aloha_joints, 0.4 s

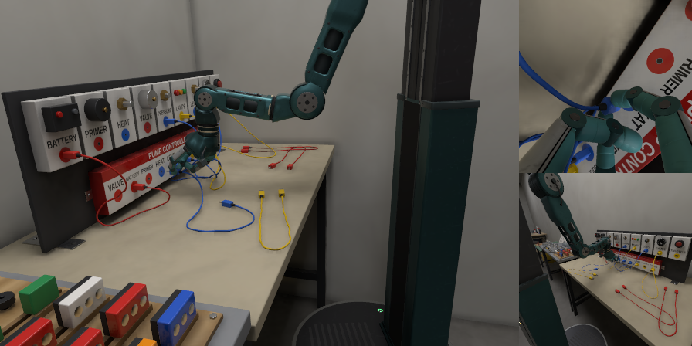R joints 5 16 86 -1 -96 11, 577 -68 63, 68 -20 -70, 68 -19 71, 23, tips 0 27 114, 13 8 150, -14 8 151. Torso joints 744. Base. Camera 312 963 372, 3 -95 -30, -100 -1 -5
[0.092, 0.271, 1.499, -0.019, -1.678, 0.186, 0.15, 0.000, 0.027, 0.114, 0.013, 0.008, 0.150, -0.014, 0.008, 0.151, 0.744, 0.000, 0.000, 0.000]

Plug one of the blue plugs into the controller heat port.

[0.103, 0.315, 1.434, -0.012, -1.663, 0.177, 0.05, 0.000, 0.027, 0.113, -0.005, -0.003, 0.138, 0.005, -0.003, 0.138, 0.744, 0.000, 0.000, 0.000]
